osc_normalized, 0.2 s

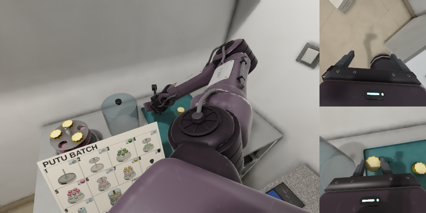R 389 -652 106, 46 -50 -73, -73 -68 0, 45. L 557 263 84, 10 0 -99, 0 -100 0, 110. Base. Head -66 45. Camera 88 -78 749, 28 -65 -70, -92 -40 0

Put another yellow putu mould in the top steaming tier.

[0.020, 0.049, 0.289, 0.001, 0.001, 0.045, 0.29, -0.002, 0.001, 0.001, 0.000, 0.000, 0.000, -1.00, 0.000, 0.000, 0.000, 0.000, 0.000]
